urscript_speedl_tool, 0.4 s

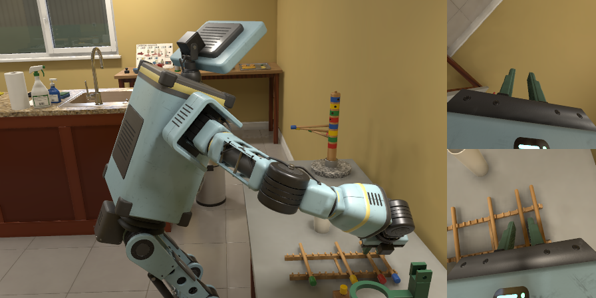R 404 675 965, -1 82 57, 100 1 -1, 27. L -186 467 2153, 83 38 41, 15 -86 48, 27. Base. Camera 732, -1 34 94, 100 3 0

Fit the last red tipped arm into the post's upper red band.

speedl(in_tool([-0.009, 0.001, 0.074, 0.00, 0.00, -0.03]), a=5) # right
rq_move(193) # right
speedl(in_tool([0.000, 0.000, 0.000, 0.00, 0.00, 0.00]), a=5) # left
rq_move(193) # left
set_base([0.000, 0.000, 0.000])
